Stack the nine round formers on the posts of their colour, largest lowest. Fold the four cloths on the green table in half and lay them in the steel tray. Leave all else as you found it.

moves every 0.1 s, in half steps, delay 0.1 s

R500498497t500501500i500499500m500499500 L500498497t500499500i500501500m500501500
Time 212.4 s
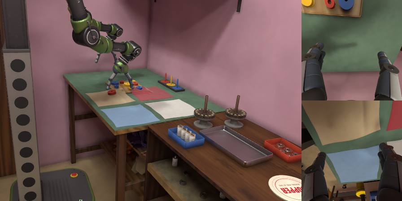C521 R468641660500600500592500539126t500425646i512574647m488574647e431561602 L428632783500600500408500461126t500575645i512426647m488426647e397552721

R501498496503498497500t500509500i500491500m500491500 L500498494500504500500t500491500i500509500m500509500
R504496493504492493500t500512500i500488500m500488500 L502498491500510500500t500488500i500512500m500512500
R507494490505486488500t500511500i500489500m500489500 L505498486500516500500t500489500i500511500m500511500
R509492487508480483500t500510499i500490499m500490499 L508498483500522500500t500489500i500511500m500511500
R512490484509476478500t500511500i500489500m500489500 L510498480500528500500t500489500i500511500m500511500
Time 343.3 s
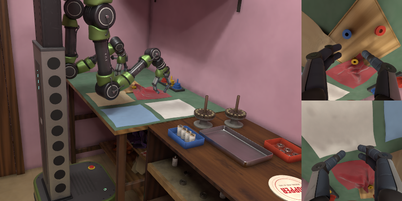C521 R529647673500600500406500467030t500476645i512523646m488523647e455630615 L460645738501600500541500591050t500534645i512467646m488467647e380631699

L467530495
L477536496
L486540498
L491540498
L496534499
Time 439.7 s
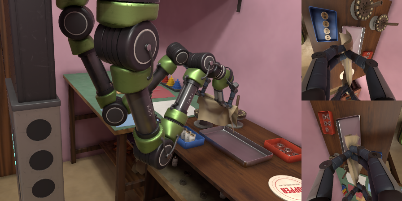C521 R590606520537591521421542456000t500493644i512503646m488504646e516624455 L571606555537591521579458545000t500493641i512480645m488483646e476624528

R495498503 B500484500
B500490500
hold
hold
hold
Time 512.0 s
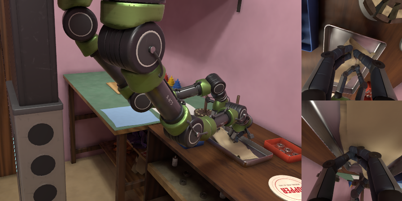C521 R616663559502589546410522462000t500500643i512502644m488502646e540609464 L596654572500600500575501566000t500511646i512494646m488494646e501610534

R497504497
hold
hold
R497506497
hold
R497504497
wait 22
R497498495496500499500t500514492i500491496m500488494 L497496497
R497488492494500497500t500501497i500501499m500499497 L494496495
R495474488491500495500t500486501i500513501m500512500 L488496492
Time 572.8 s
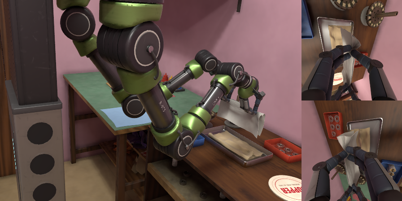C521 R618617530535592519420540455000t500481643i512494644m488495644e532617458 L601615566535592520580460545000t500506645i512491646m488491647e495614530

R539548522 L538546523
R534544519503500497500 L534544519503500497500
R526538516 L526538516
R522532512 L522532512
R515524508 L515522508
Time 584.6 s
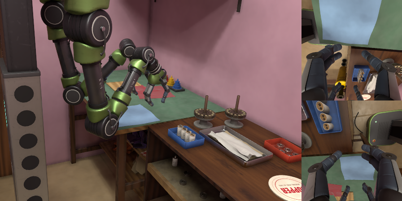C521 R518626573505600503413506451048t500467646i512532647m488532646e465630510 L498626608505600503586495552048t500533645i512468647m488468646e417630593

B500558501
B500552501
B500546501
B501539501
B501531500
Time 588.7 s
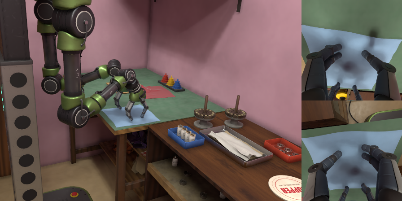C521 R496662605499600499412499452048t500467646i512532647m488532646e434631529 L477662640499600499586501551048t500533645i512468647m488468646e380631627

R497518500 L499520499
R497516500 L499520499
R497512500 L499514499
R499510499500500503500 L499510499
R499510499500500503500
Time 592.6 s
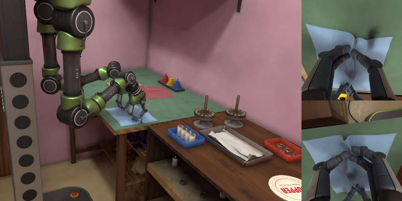C521 R496666605498600500412498452000t500486641i512505642m488499642e433631528 L477664640499600499586501551000t500506645i512489647m488491647e379631627

Ri500495499m500489496
Rt500511496i500494498
Rt500512496m500488495
Ri500494498
R499496499m500487494 L499502501
R499490499t500513495i500493498 L499494501501500499500
R500478500500500497500i500493497 L499482501
R499466501501500496500t500514494m500486493 L500468500503502497500
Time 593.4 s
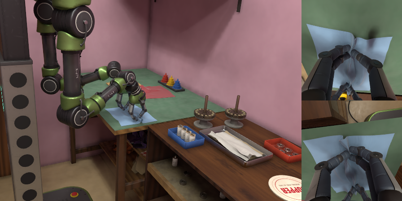C521 R495665605498600500412498452000t500486643i512502643m488498644e433631528 L477664640499600499586501551000t500506645i512490646m488491647e379631627

R497452500503500494500i500493497 L500452500504502496500
R496440499504500493500 L500440500505502494500
R499434499504500493500 L500434500504500493500
R499430499504500493500i500492497 L500430500504500493500
R501430501504498493500 L501430501504500493500
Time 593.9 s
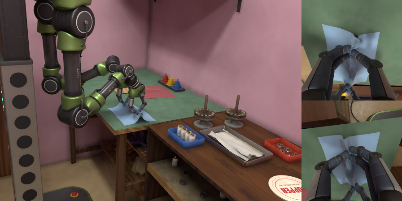C521 R495655605503600502413503452000t500486643i512501643m488497645e434631529 L477654640503600502586497550000t500506645i512490646m488491647e380631627

R503430503504498493500m500487493 L506428503505502494500
R509430505504498493500t500515494 L512430505505502494500
R515432511504500493500 L519430509504502493500
R523436513504500490500i500493496 L523436513505500491500
R529440518504500490500 L531438517507500490500
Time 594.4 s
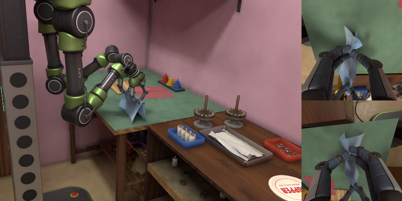C521 R497640606508600505413510451000t500486643i512500643m488497645e437631533 L479639641508600505586491549000t500506645i512490646m488491647e386631627

R537446522505500488500i500492496 L535444521507500490500
R542450525507500490500 L541450523507500490500
R547454526507500490500 L545454527507500490500
R547456526507500490500 L547456529507500490500
R545458527505500488500 L548456527507500490500
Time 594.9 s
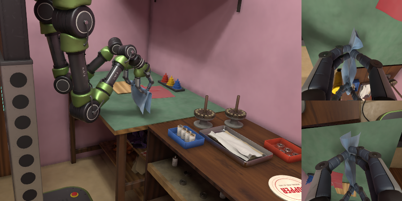C521 R506628611516598509414518451000t500487643i512500643m488497645e443630542 L488628646515598509585482549000t500506645i512490646m488491647e397630628

R547458529505500488500 L548456527505500488500
R548458527507500490500 L548456527506500487500
R548458527507500490500 L547456529508500488500
R548458527507500490500 L547456526507500490500
R548456527505500488500 L547456526507500490500
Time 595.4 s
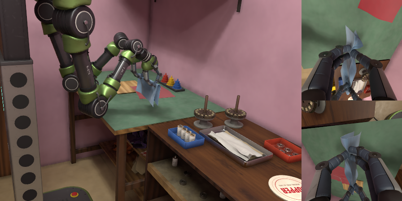C521 R516619617523597513416526452000t500487643i512500643m488498645e450628551 L499618652523596514584473548000t500506645i512490646m488491647e407627630

R547460526507500490500 L544458526507500490500
R542462525507500490500 L541462526507500490500
R535468521505500491500 L535468521505500491500
R528472517504500493500 L529472515504500493500
R522478512504500493500 L522478512503500494500
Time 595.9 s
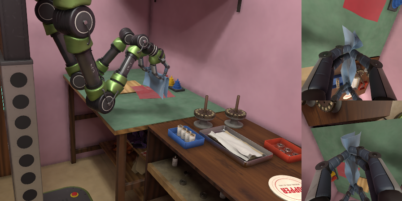C521 R527611623530594517418534453000t500487643i512500643m488498645e457625558 L509610658530594518582466546000t500506645i512490646m488491647e416624632

R516484509 L516484509
R509490505 L509490505501500496500
hold
hold
L497498500
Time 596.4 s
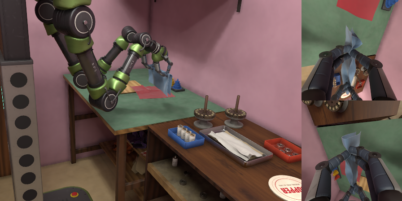C521 R530608625532593518419537454000t500487643i512500643m488498645e459624560 L513607660533593519580462546000t500505645i512491646m488491647e419622632

hold
hold
hold
hold
hold
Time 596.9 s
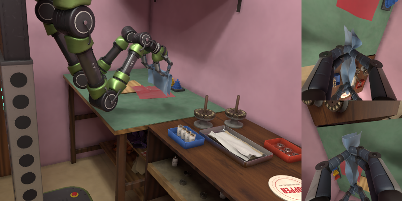C521 R530608625533593518419537454000t500487643i512500643m488498645e459624560 L512607660533593519580462546000t500505645i512491646m488491647e419623632

hold
hold
hold
hold
hold
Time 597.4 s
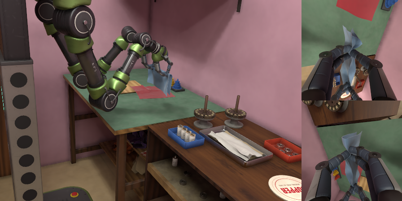C521 R530608625533593518419537454000t500487643i512500643m488498645e459624560 L512607660533593519580462546000t500505645i512491646m488491647e419623632

hold
hold
hold
hold
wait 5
B500497500
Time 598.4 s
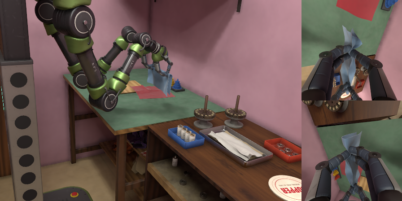C521 R530608625533593518419537454000t500487643i512500643m488498645e459624560 L512607660533593519580462546000t500505645i512491646m488491647e419623632

B500490500
B500481500
B500472500
L502498491501500501500 B500464500
B500457500
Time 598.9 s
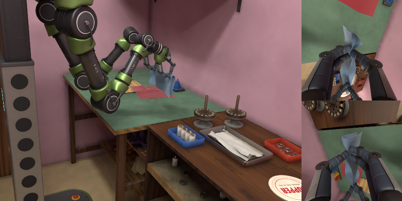C521 R534608618533593518419537454000t500487643i512500643m488498645e462624554 L517607653533593519580462546000t500505645i512491646m488491647e423623626

B500451500
L499498499 B500445500
R500498497 B501439500
B501435500
B500432500
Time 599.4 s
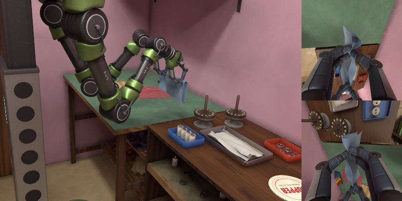C521 R549608593533593518419537454000t500487643i512500643m488498645e476624530 L531607628533593519580462546000t500505645i512491646m488491647e437622603

B500430500
B500428500
B500428500
B500429500
B501432500
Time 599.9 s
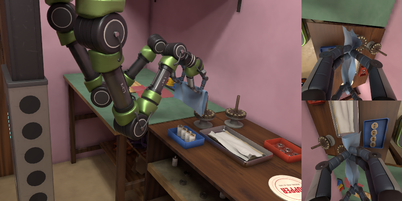C521 R568608560533593518419537454000t500487643i512500643m488498645e495624498 L550607595532593519581462546000t500505645i512491646m488491647e455622571

B501435500
B500439500
B500444500
B500449500
B500456500
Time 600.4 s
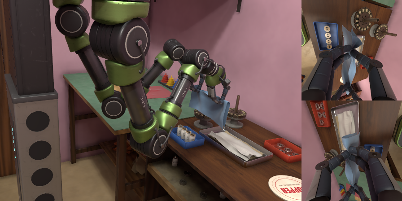C521 R585608532532593518419537454000t500487643i512500643m488498645e512624469 L567607566532593519581462546000t500505645i512491646m488491647e473622542

B500463500
B500472500
B500480500
B500489500
hold
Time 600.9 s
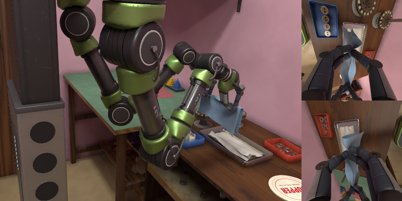C521 R593608518532593518419537454000t500487643i512500643m488498645e521624454 L575607552532593519581462546000t500505645i512491646m488491647e482622526

hold
hold
hold
hold
hold
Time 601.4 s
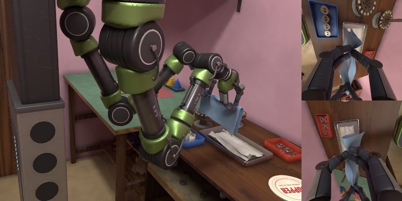C521 R593608518533593518419537454000t500487643i512500643m488498645e522624453 L575607553533593519580462546000t500505645i512491646m488491647e482622525

hold
hold
R497498500
hold
hold
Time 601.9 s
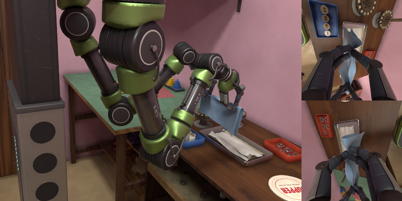C521 R593608518533593518419537454000t500487643i512500643m488498645e522624453 L575607553532593519580462546000t500505645i512491646m488491647e482622525

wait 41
R504500501 L504500501
R512502505 L512502505
R523504510501500499500 L522504512501500499500
R532508515 L532508515
R542510519 L541510520
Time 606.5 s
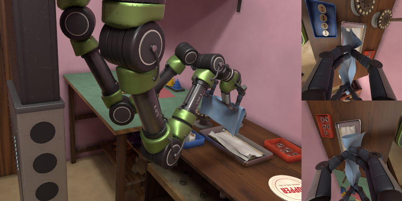C521 R596609519533593518420538454000t500487643i512500643m488498645e523623453 L578607554533593519580462546000t500505645i512491646m488491647e483622525

R549512523503500497500 L548512524501500499500
R554512524 L552510526501500496500
R555514525 L554512527
R555512525501500496500 L554512527501500496500
R554512527 L554512527
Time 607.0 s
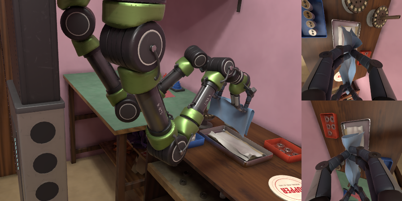C521 R607612524534592519420539454000t500487643i512500643m488498645e527621456 L589610559534592520580461546000t500505645i512491646m488491647e488619528

R555512525503500497500 L555512525503500497500
R555512525503500497500 L555512525503500497500
R555514525503500497500 L555512525
R555514525503500497500 L554514527501500496500
R554516527503500497500 L553516528501500496500
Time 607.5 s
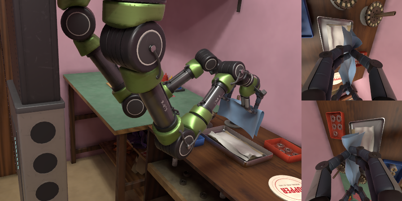C521 R619615530535591520421541455000t500487643i512500643m488498645e533617459 L601613565535591521579459545000t500505645i512491646m488491647e495615530

R552520526504500496500 L551520527501500496500
R550524526503500494500 L550522528503500494500
R547528526503500494500 L548526527503500494500
R547530526503500494500 L545530527503500494500
R544532526504500496500 L544534526504500496500
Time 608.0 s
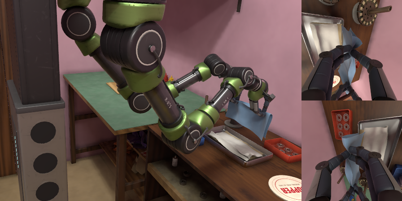C521 R631620536538590521422544455000t500487643i512500643m488498645e538613462 L613618571538590522578457545000t500505645i512491646m488491647e500610533

R541536523504500496500 L540536525504500496500
R535540521503500494500 L535540521504500496500
R525544514 L526544516503500494500
R516546509 L518546510
R509542505501500499500 L506544505
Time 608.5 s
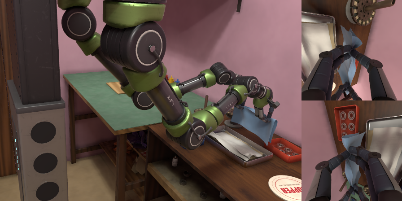C521 R639629541540589523423546456000t500487643i512500643m488498645e541611464 L621627576540589523577453544000t500505645i512491646m488491647e504607535

R504536501 L501536501
R500526500 L497526500
R499518499 L497516500
L497508500
hold
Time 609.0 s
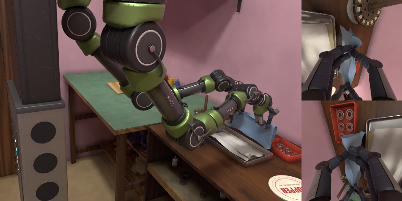C521 R640636542541588523423547456000t500487643i512500643m488498645e541611464 L622634576541588524577453544000t500505645i512491646m488491647e503608535

hold
hold
hold
hold
hold
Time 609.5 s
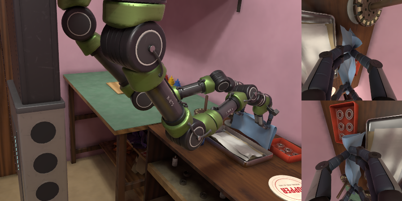C521 R640636542541588523423547456000t500487643i512500643m488498645e541611463 L622634576541588524577453544000t500505645i512491646m488491647e503608535

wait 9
R493502496 L493502496
R485504492 L487504494499500501500
R478506488 L478506488
R475506486499500501500 L474508487
R474508484 L471510485500500503500
